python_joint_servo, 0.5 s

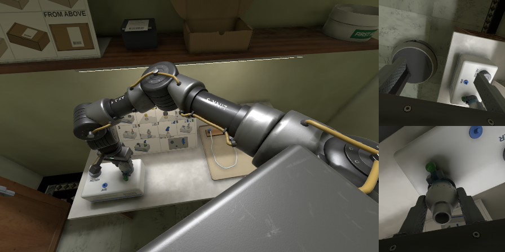R joints 87 -12 -110 70 -71 4 31, 501 58 155, 0 0 -100, 61 79 0, 48. L joints 122 53 -123 128 -74 11 -134, 418 354 322, 0 -1 -100, 91 -43 0, 110. Torso joints 859. Base. Head -31 50. Camera 116 -39 750, 55 -33 -77, -51 -86 0
right.servo_j([1.519, -0.205, -1.918, 1.224, -1.237, 0.065, 0.539])
right.gripper.move(0.048)
left.servo_j([2.138, 0.926, -2.141, 2.227, -1.285, 0.201, -2.346])
left.gripper.move(0.110)
torso.move(0.859)
base.move(0.000, 0.000, 0.000)
head.move(-0.540, 0.874)

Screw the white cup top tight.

right.servo_j([1.509, -0.207, -1.902, 1.208, -1.253, 0.056, 1.620])
right.gripper.move(0.038)
